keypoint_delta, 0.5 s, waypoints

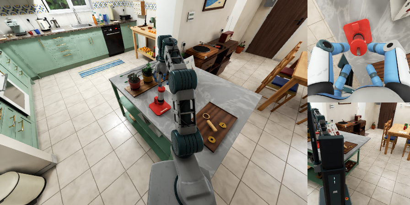R 62 453 627, 0 100 0, 92 0 -39, 67, tips 0 -43 157, 43 0 158, 0 42 157, -43 0 157. Base. Camera 753, 0 74 68, 100 0 0

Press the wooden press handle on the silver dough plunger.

R517487488503501493499501508t500501500i500500500m500500500r500500500 B500500500
